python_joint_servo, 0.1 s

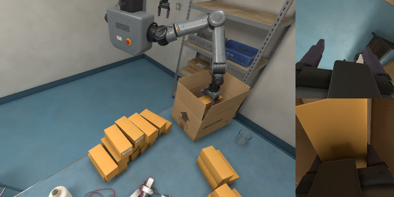R joints 134 49 106 107 35 13 133, 77 -674 204, 0 0 -100, -37 -93 0, 75. L joints 126 -4 -144 44 -84 63 123, 624 148 528, 0 0 -100, 0 -100 0, 94. Torso joints 497. Base. Camera -875 -837 969, 60 45 -66, 63 -77 5
right.servo_j([2.331, 0.862, 1.852, 1.868, 0.605, 0.225, 2.324])
right.gripper.move(0.075)
left.servo_j([2.201, -0.064, -2.511, 0.771, -1.462, 1.105, 2.141])
left.gripper.move(0.094)
torso.move(0.497)
base.move(0.000, 0.000, 0.000)

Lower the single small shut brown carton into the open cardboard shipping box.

right.servo_j([2.264, 0.978, 1.995, 1.794, 0.515, 0.167, 2.315])
right.gripper.move(0.072)
